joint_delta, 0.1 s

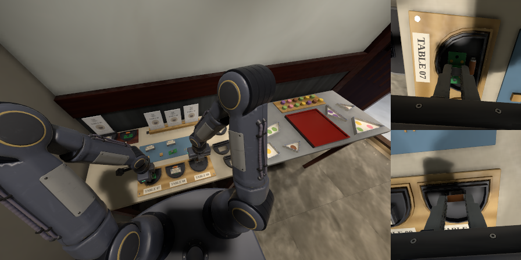R joints -32 40 -20 127 -19 22 34, 338 -118 42, -1 0 -100, 0 -100 0, 27. L joints -14 34 -4 133 -47 24 -34, 315 151 42, 0 0 -100, 100 0 0, 13. Torso joints 525. Base. Camera 44 -19 727, 58 -16 -80, -26 -97 0

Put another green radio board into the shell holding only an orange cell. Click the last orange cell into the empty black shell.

R497501498501499497501473 L499502499499499499502496 B500500500
